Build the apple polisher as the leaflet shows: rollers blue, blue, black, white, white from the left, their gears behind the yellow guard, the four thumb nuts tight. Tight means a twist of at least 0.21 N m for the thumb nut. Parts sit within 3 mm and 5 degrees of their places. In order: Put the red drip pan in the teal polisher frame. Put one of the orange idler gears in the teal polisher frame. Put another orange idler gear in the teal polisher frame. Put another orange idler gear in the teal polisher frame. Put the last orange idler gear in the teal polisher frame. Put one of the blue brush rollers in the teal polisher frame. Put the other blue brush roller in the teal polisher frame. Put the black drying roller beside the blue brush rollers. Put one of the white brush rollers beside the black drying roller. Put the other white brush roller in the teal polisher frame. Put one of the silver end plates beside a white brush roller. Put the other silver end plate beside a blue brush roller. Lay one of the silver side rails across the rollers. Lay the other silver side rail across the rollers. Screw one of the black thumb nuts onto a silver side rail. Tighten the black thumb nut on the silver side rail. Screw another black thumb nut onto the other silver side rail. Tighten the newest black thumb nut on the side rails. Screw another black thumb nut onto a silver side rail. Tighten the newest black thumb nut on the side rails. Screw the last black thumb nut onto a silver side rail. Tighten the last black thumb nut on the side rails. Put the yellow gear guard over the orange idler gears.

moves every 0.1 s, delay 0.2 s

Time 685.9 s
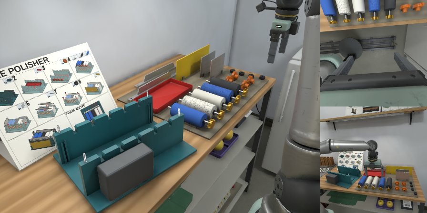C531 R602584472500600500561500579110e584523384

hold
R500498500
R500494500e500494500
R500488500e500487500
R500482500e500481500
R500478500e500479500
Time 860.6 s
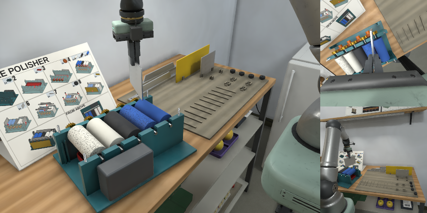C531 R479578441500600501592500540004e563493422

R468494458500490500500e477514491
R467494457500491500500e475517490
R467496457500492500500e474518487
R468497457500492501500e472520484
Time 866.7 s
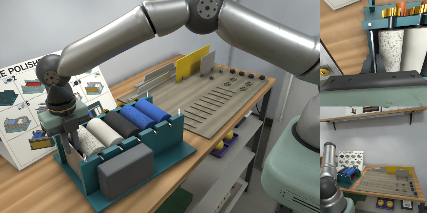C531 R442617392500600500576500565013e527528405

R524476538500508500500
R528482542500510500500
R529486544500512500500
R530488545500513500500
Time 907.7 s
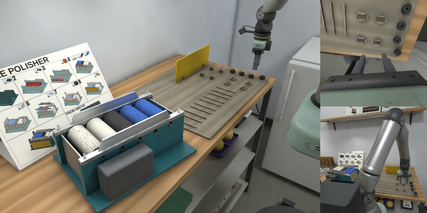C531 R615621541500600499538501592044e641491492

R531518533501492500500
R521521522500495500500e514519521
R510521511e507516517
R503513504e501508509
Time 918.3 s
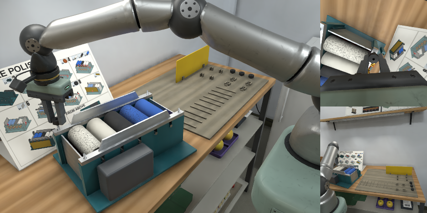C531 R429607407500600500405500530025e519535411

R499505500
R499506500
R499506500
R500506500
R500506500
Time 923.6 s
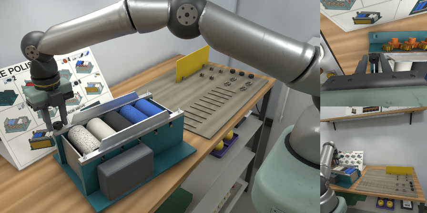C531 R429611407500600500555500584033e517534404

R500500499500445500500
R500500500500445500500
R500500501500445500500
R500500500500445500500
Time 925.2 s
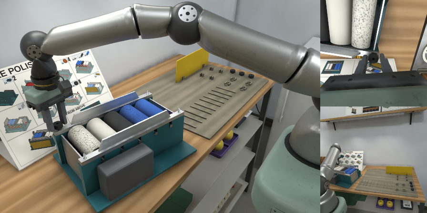C531 R429611407500600500463500407033e518540415

hold
hold
R500499501500501500467
hold
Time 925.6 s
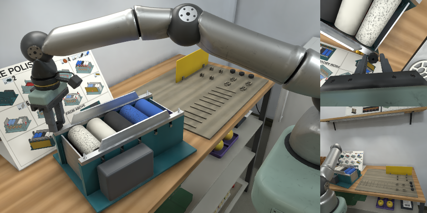C531 R429611407500600500481500402033e518541416

hold
hold
R500500500500504500500
R500500500500523500500
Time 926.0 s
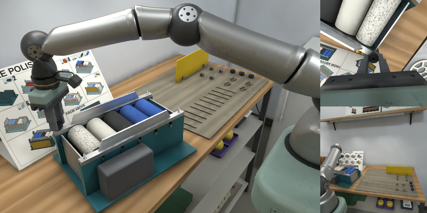C531 R429611407500600500480500402026e518541416

R500500500500543500500
R500500500500553500500
R500500499500555500500
R500500499500555500500
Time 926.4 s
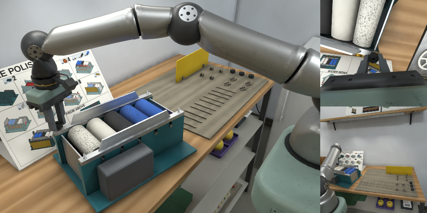C531 R429611408500600500440500420025e518540414

R500500499500555500500
R500500499500555500500
R500500499500555500500e499498497
R499500499500555500500
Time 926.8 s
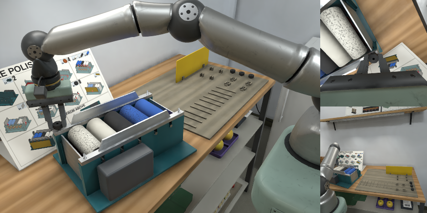C531 R429611408500600500400500491025e518537411

R499500499500555500500
R499500499500555500500
R499500499500555500500
R499500499500555500500
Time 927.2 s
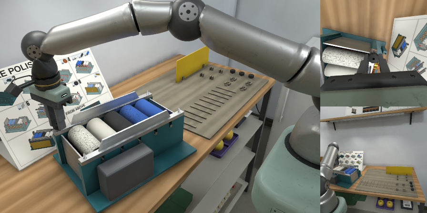C531 R429611408500600500427500568025e518536409

R499500499500555500500
R499500500500555500500
R499500500500555500500
R499500500500555500500
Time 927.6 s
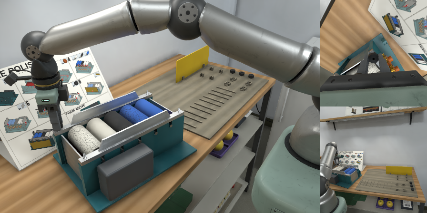C531 R429611407500600500502500600025e518534406

R499500500500555500500
R499500500500555500500
R499500500500555500500
R499500500500555500500
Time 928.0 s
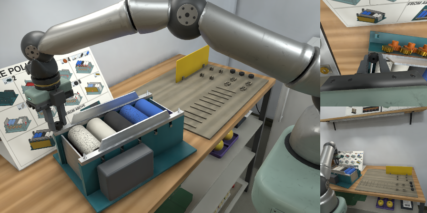C531 R429611407500600500575500566025e517533402

R499500500500555500500e499499494
R499500500501555500500
R499500500500555500500
R500500500500555500500
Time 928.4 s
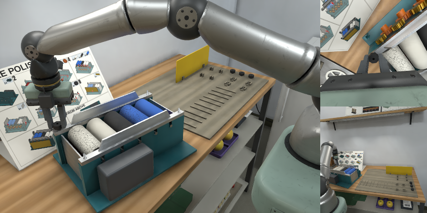C531 R429611407500600500599500488025e517532398

R500500500500551500500
R500500500500531500500
R500500500500511500500
hold
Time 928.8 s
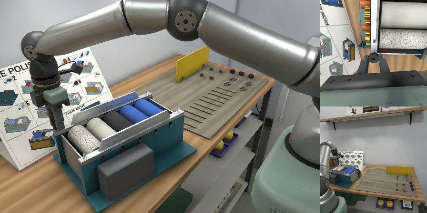C531 R429611407500600500563500422025e516532395

hold
hold
R500500500500500500515
R500500500500500500508
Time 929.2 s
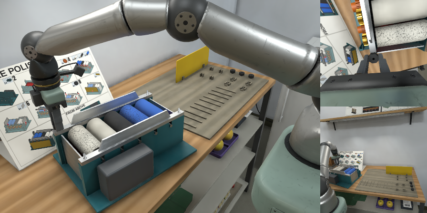C531 R429611407500600500560500420025e516532395

hold
hold
R500500500500494500500
R500500500500474500500
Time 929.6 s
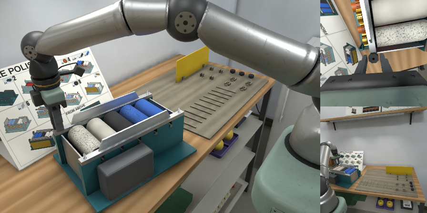C531 R429611407500600500560500420033e516532395

R500500500500455500500
R500501500500447500500
R500501500500445500500
R500500501500445500500e501502512
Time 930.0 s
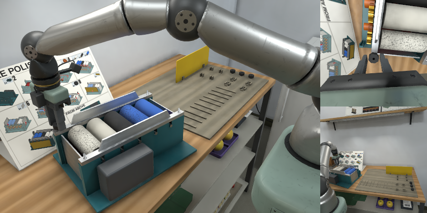C531 R429611407500600500590500456033e517532397

R500499500500445500500
R500500500500445500500
R500500500500445500500
R500500500500445500500
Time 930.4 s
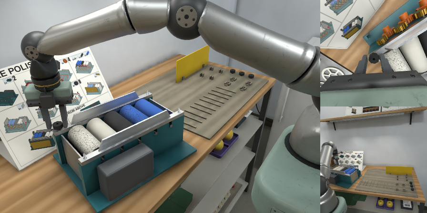C531 R429611407500600500593500537033e517533402

R500500500500445500500
R500500500500445500500
R500500500500445500500
R500500500500445500500
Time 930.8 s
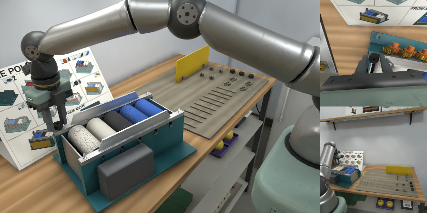C531 R429611407500600500534500594033e517534405

R500500500500446500500
R500500500501446500500e501505510
R500500500501445500500
R500501500500445500500
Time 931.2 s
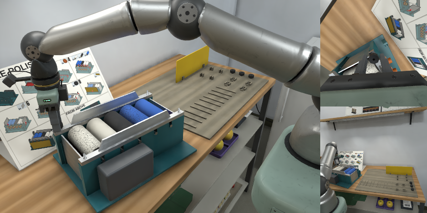C531 R429611407500600500454500589033e518536409

R500500500500445500500
R500500500500445500500
R500500500500445500500
R500500501500445500500
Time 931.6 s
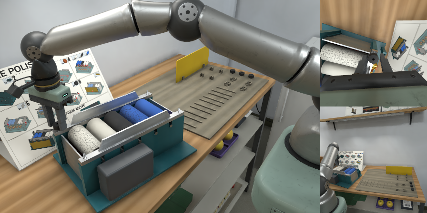C531 R429611407500600500403500525033e518537412

R500500500500445500500
R500500499500445500500
R500500500500445500500
R500500501500445500500
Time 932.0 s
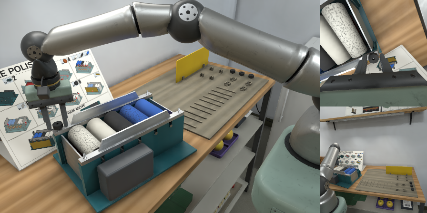C531 R429611407500600500417500444033e518539414

R500500500500451500500e500507507
R500500499500471500500
hold
R500500500500499500500
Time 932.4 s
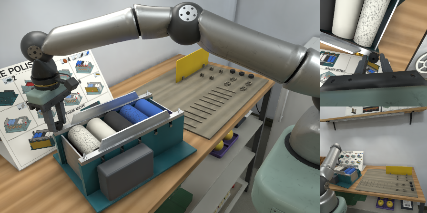C531 R429611407500600500477500403033e518541416

hold
hold
R500500500500500500467
hold
hold
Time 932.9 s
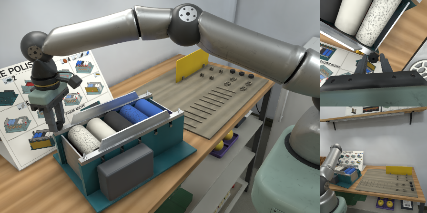C531 R429611407500600500480500402033e518541416

hold
R500500500500505500500
R500500500500526500500
R500500500500546500500
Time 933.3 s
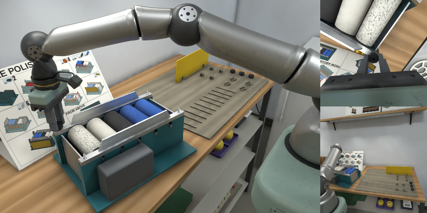C531 R429611407500600500480500402026e518541416

R500500500500553500500
R500500499500555500500
R500500499500555500500
R500500499500555500500
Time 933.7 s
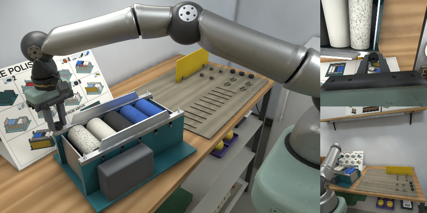C531 R429611408500600500423500436026e518539414

R500500500500555500500
R499500500500555500500
R499500500500555500500e499499496
R499500500500555500500
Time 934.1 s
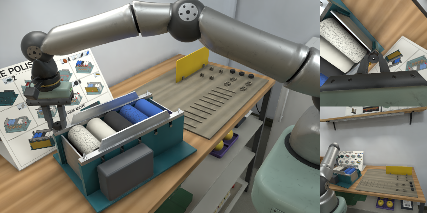C531 R429611407500600500401500514026e518537411

R499500500500555500500
R499500500500555500500
R499500500500555500500
R499500500500555500500
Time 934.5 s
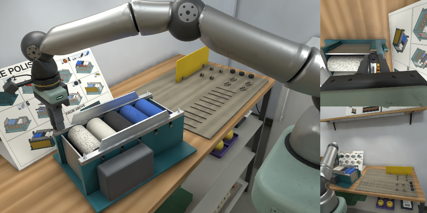C531 R429611407500600500444500583026e518536408

R499500500500555500500
R499500500500555500500
R499500500501555500500
R499500500501555500500
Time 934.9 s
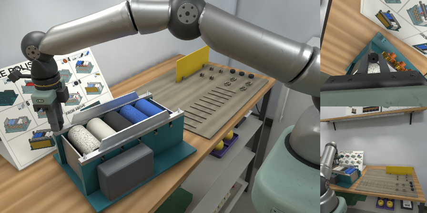C531 R429611407500600500524500597026e517534405

R499500500500555500500
R499500500500555500500
R499500500500555500500e499499494
R499500500500555500500
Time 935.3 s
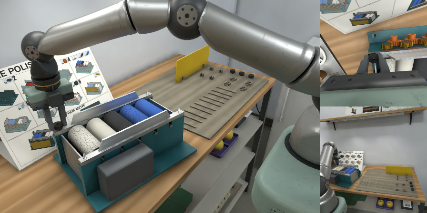C531 R429611407500600500588500547026e517533401

R499500500500555500500
R499500500500555500500
R499500500500555500500
R499500500500549500500
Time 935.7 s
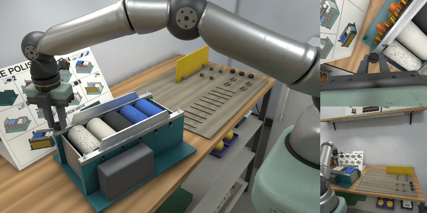C531 R429611407500600500594500466026e517532397

R499500500500529500500
R499500500500510500500
hold
hold
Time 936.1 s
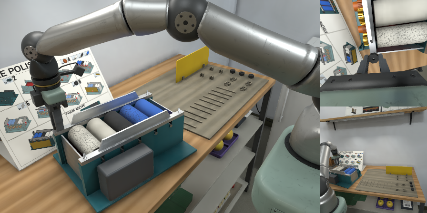C531 R429611407500600500560500420025e516532395

hold
R500500500500499500514
R500500500500499500508
hold
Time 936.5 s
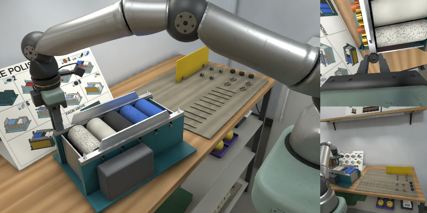C531 R429611407500600500559500420025e516532395

hold
R500501500500495500500
R500501500500475500500
R500500500500454500500
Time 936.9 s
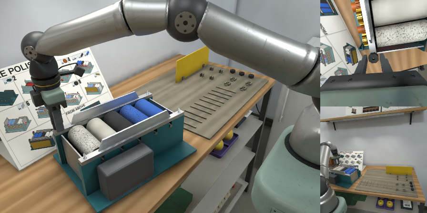C531 R429611407500600500561500421033e516532395

R500500500500446500500
R500500500500445500500
R500500501500445500500e501502512
R500500500500445500500
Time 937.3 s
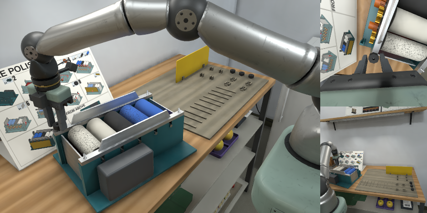C531 R429611407500600500597500476033e517532398

R500500500500445500500
R500500500500445500500
R500500500500446500500
R500500500500446500500
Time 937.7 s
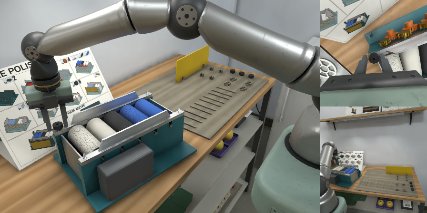C531 R429611407500600500583500556033e517533403

R500500500500445500500
R500500500500445500500
R500500500500445500500
R500500500500445500500e501505509
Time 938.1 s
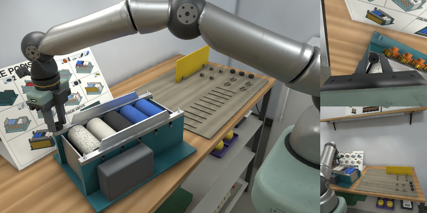C531 R429611407500600500514500599033e518534406

R500500500501445500500
R500500501501445500500
R500500499500445500500
R500500500500445500500
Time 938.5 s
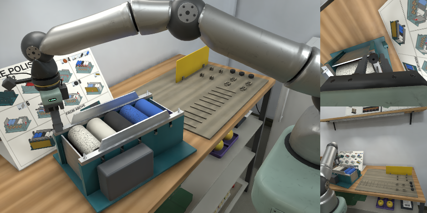C531 R429611407500600500436500577033e518536409

R500500500500445500500
R500500500500446500500
R500500501500446500500e500507509
R500500500500445500500
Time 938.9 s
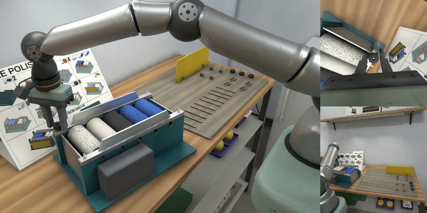C531 R429611407500600500400500504033e518538412

R500501500500445500500
R500500500500445500500
R500500500500445500500
R500500500500450500500
